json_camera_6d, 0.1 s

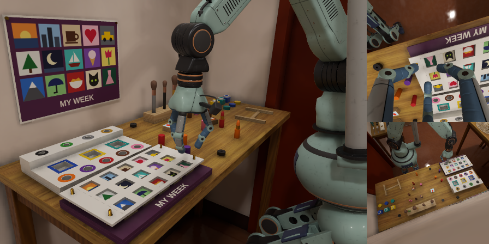R 6 54 697, -6 94 32, -98 1 -18, 43, tips 0 -30 146, 25 14 146, -25 15 146. Base. Camera 370, 4 -94 -33
{"arm": {"position": [0.006, 0.054, 0.697], "rotation": [0.176, 0.329, -0.928, -0.983, 0.006, -0.184], "gripper": 0.043, "thumb": [0.000, -0.030, 0.146], "index": [0.025, 0.014, 0.146], "middle": [-0.025, 0.015, 0.146]}, "base": [0.000, 0.000, 0.000]}

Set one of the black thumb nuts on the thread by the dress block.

{"arm": {"position": [0.024, 0.047, 0.716], "rotation": [0.393, 0.319, -0.863, -0.918, 0.087, -0.386], "gripper": 0.029, "thumb": [0.000, -0.022, 0.144], "index": [0.015, 0.008, 0.143], "middle": [-0.015, 0.009, 0.143]}, "base": [0.000, 0.000, 0.000]}
